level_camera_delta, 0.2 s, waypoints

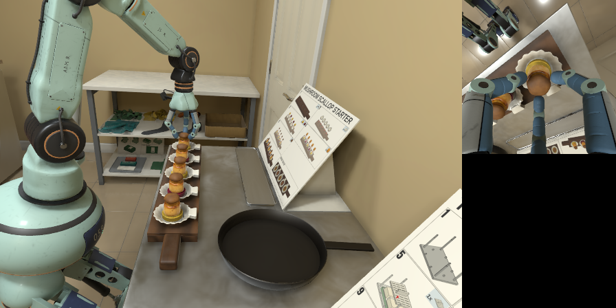R -138 378 970, 0 100 0, 88 0 48, 41, tips 0 -28 146, 25 14 146, -24 14 146. Base. Camera 466, 3 42 91, 100 -7 0

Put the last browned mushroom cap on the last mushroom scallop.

R500478500500501500508t500493500i506503500m494504500 B500500500
